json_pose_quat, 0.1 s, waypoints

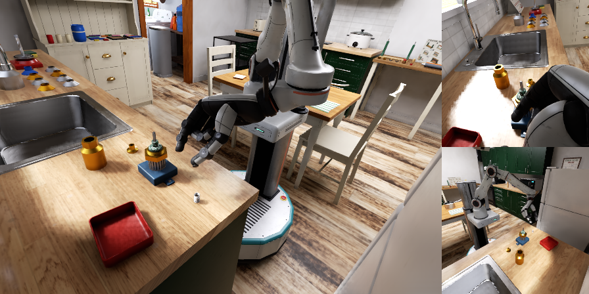R 662 202 150, 68 -11 -73, -16 -99 0, 26, tips 21 34 176, 21 100 178, 9 61 105, -14 57 94, -30 55 85. Base. Camera 946 528 449, -65 -53 -55, -67 74 7
{"arm": {"position": [0.662, 0.202, 0.150], "rotation": [0.029, 0.926, -0.074, 0.368], "gripper": 0.026, "thumb": [0.021, 0.034, 0.176], "index": [0.021, 0.100, 0.178], "middle": [0.009, 0.061, 0.105], "ring": [-0.014, 0.057, 0.094], "little": [-0.030, 0.055, 0.085]}, "base": [0.000, 0.000, 0.000]}

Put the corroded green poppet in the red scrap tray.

{"arm": {"position": [0.645, 0.151, 0.202], "rotation": [0.022, 0.927, -0.047, 0.371], "index": [0.022, 0.099, 0.178], "middle": [0.008, 0.062, 0.105], "little": [-0.030, 0.057, 0.083]}, "base": [0.000, 0.000, -0.001]}
